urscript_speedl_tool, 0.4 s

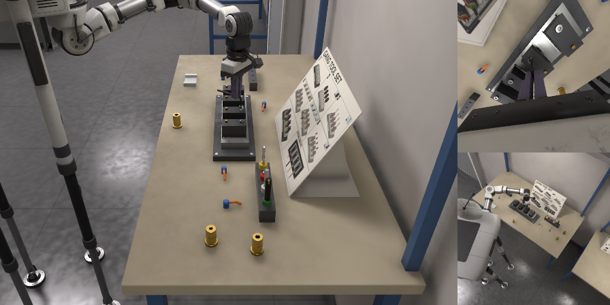R 21 608 1189, -3 100 1, -57 -1 -82, 5. Base. Camera 1610, 0 57 82, 100 0 0

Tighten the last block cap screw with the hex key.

speedl(in_tool([-0.004, -0.007, 0.000, 0.00, 0.00, 0.00]), a=5)
rq_move(255)
set_base([0.000, 0.000, 0.000])
